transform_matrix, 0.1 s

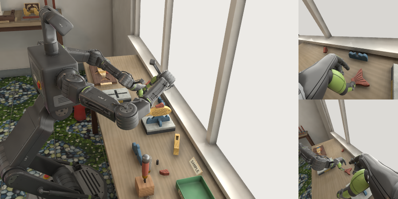R 449 -228 299, -32 62 -71, 89 46 0, 61, tips 16 -4 124, 15 99 126, 6 44 74, -10 40 66, -21 39 60. L 543 -44 69, 21 -28 -94, -86 -51 -4, 23, tips 15 -20 124, 15 -74 125, 6 -43 74, -10 -40 67, -21 -39 60. Base. Camera -329 -1410 1105, 46 70 -54, 85 -53 4
right matrix: -0.328 0.889 -0.320 0.449 0.634 0.458 0.623 -0.228 0.700 0.002 -0.714 0.299; gripper: 0.061; thumb: 0.016 -0.004 0.124; index: 0.015 0.099 0.126; middle: 0.006 0.044 0.074; ring: -0.010 0.040 0.066; little: -0.021 0.039 0.060
left matrix: 0.464 -0.861 0.208 0.543 -0.816 -0.506 -0.280 -0.044 0.346 -0.040 -0.937 0.069; gripper: 0.023; thumb: 0.015 -0.020 0.124; index: 0.015 -0.074 0.125; middle: 0.006 -0.043 0.074; ring: -0.010 -0.040 0.067; little: -0.021 -0.039 0.060
base: 0.000 0.000 0.000

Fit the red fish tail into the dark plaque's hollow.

right matrix: -0.328 0.889 -0.320 0.448 0.636 0.458 0.621 -0.228 0.699 0.001 -0.716 0.299; thumb: 0.015 -0.004 0.124; index: 0.015 0.100 0.126; little: -0.021 0.039 0.059
left matrix: 0.464 -0.861 0.208 0.543 -0.816 -0.507 -0.279 -0.044 0.346 -0.040 -0.938 0.068; middle: 0.006 -0.043 0.075
